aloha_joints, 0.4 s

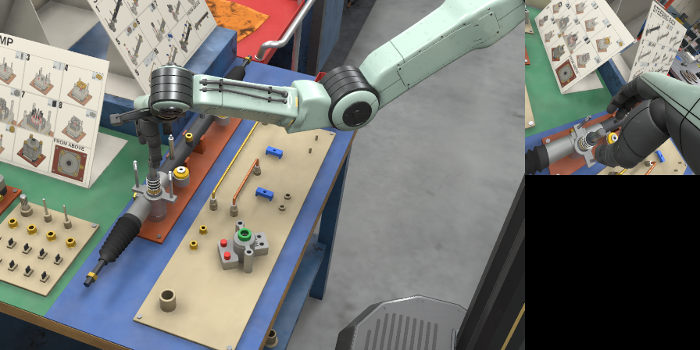R joints -32 49 59 -38 -103 78, 736 260 1107, 2 1 -100, 55 -84 0, 58, tips 20 18 149, 30 94 150, 8 95 149, -13 48 79. Torso joints 786. Camera 276 1249 2034, 16 -72 -68, -96 -26 5
[-0.552, 0.858, 1.035, -0.669, -1.796, 1.364, 0.50, 0.020, 0.018, 0.149, 0.030, 0.094, 0.150, 0.008, 0.095, 0.149, -0.013, 0.048, 0.079, 0.786]

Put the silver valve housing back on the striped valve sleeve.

[-0.584, 0.747, 1.302, -0.667, -1.851, 1.171, 0.51, 0.020, 0.017, 0.149, 0.030, 0.095, 0.150, 0.008, 0.095, 0.149, -0.013, 0.048, 0.079, 0.786]
